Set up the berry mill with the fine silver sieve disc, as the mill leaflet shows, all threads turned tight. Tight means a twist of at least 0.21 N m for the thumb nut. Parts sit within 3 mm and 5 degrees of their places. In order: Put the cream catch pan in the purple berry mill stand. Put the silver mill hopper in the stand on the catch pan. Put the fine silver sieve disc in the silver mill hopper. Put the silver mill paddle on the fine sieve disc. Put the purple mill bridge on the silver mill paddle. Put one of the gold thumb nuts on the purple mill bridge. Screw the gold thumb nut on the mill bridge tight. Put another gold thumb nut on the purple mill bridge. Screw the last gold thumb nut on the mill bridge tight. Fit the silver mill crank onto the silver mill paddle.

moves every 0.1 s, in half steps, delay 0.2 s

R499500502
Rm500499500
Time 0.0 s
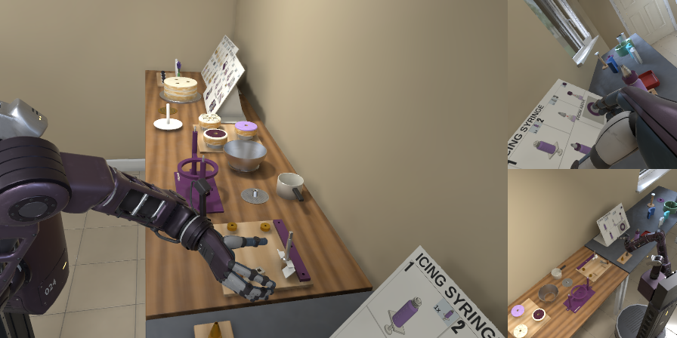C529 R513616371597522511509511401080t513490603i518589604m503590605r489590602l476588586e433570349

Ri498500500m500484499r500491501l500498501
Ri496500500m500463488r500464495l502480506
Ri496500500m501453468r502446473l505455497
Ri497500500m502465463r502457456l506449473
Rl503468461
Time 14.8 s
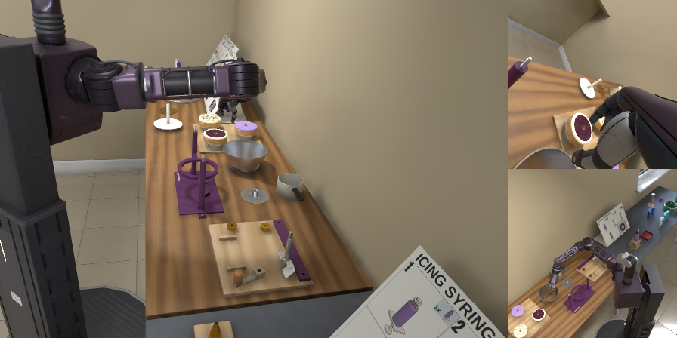C529 R488626563502597526427484566026t512512605i513565605m505536562r492534555l482533550e496568476

R529516490499532520500
R531516490499532520500
R531516488499532520500
R533516486499532520500
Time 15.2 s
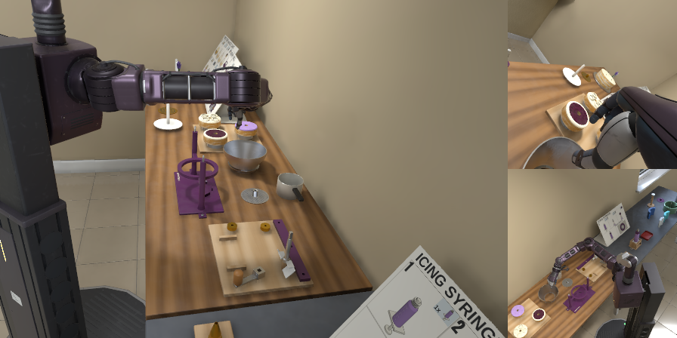C529 R495630561492596525451474583026t512512605i513565605m505536562r492534555l482533550e497572472

R533516484497532520500
R535516482497532520500
R537518480499532520500
R537518478499532518500
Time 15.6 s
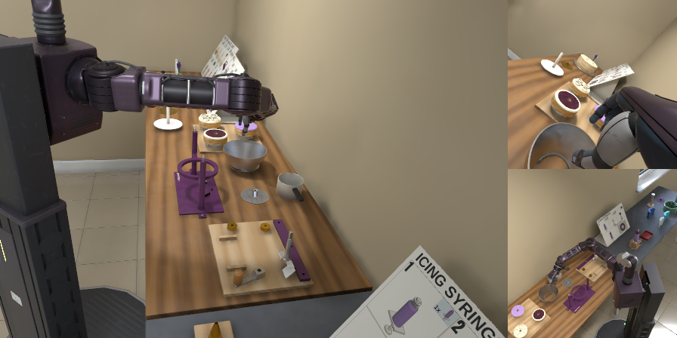C529 R502634558483595527477470593026t512512605i513565605m505536562r492534555l482533550e497575468

R539520476499534518500
R539520476499534518500
R540520474497532518500
R540520470497534518500
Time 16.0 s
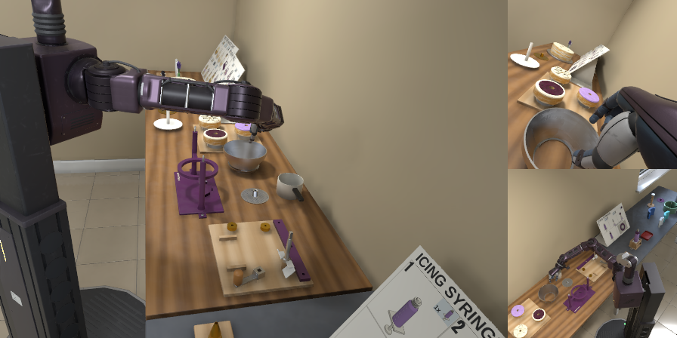C529 R511639554476592531506469595026t512512605i513565605m505536562r492534555l482533550e497578464

R540520466499534518500
R542520464499534516500
R542520462499534516500
R542520460499534516500
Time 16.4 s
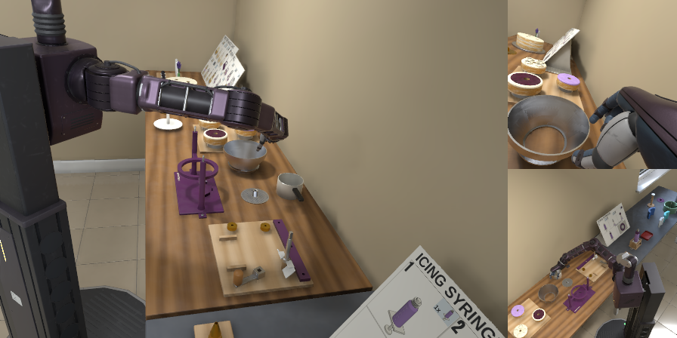C529 R520643547472589537533473590026t512512605i513565605m505536562r492534555l482533550e497581459

R543522456499534516500
R543520454499534516500
R543520452499536514500
R543522450499536514500
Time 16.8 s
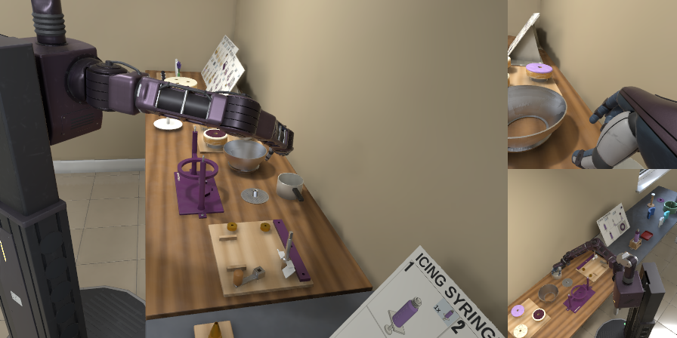C529 R530648538471585543558480579026t512512605i513565605m505536562r492534555l482533550e497583454

R543520446499536514500
R541520444501534514500
R539520440501536514500
R540518438499536512500
